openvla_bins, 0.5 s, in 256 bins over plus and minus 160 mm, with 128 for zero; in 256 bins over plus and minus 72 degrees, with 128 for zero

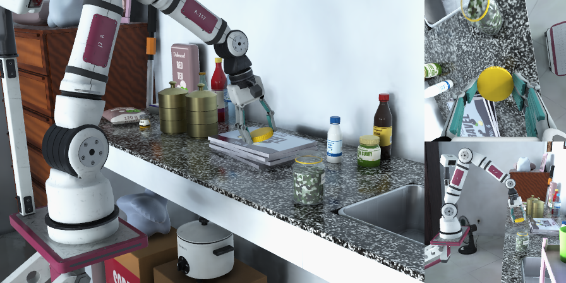R 127 -27 1515, 32 90 31, -89 40 -23, 67. Camera 517, -4 -97 -26

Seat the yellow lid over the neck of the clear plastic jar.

174 126 56 126 122 127 121
